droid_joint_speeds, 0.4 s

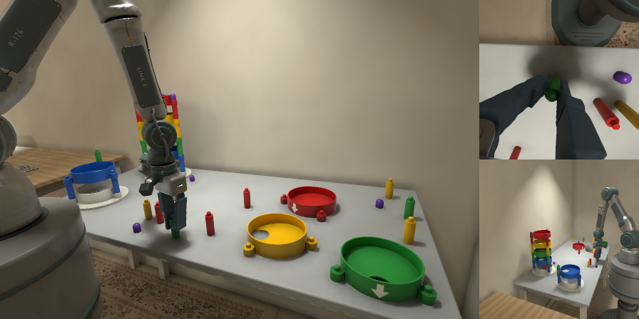R joints 36 31 140 1 9 -21, 311 -201 39, 0 0 -100, 26 96 0, 20. Torso joints 94. Base. Camera -180 -664 397, 86 43 -28, 43 -90 -6

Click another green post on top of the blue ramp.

[-0.26, -0.44, 0.06, -0.02, 0.38, 0.30, 1.00, 0.000, 0.000, 0.000, 0.000]
